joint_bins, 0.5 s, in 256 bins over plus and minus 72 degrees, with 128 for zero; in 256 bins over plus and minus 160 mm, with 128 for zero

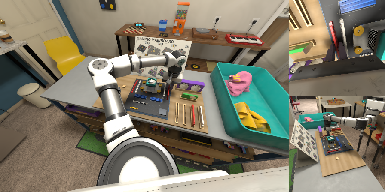R joints -25 101 91 104 80 86 -58, 679 -227 887, 0 0 -100, 35 94 0, 14. Torso joints 582. Base. Camera 246 -9 1368, 63 -7 -77, -11 -99 0

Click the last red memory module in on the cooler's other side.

130 138 117 130 116 135 122 32 128 128 128 128
